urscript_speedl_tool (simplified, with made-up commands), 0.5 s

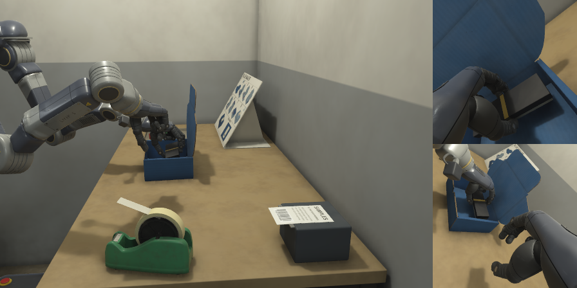R -173 256 949, 12 97 23, 43 -26 86, 40, tips 15 19 125, 24 74 125, 6 74 126, -10 40 66, -21 39 59. L -146 357 1187, 37 93 6, -92 37 -13, 39, tips 15 -18 124, 24 -71 125, 7 -72 125, -10 -42 56, -22 -42 51. Base. Camera 422, 0 27 96, 100 1 0

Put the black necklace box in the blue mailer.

right: speedl(in_tool([0.000, 0.000, 0.000, 0.00, 0.00, 0.00]), a=5)
right: rq_move(150)
right: set_thumb([0.000, 0.000, 0.000])
right: set_index([0.000, 0.000, 0.000])
right: set_middle([0.000, 0.000, 0.000])
right: set_ring([0.000, 0.000, 0.000])
right: set_little([0.000, 0.000, 0.000])
left: speedl(in_tool([0.001, 0.027, 0.066, 0.00, 0.00, 0.00]), a=5)
left: rq_move(190)
left: set_thumb([0.000, 0.000, 0.000])
left: set_index([0.000, 0.000, 0.000])
left: set_middle([0.000, 0.000, 0.000])
left: set_ring([0.000, 0.000, 0.000])
left: set_little([0.000, 0.000, 0.000])
set_base([0.000, 0.000, 0.000])
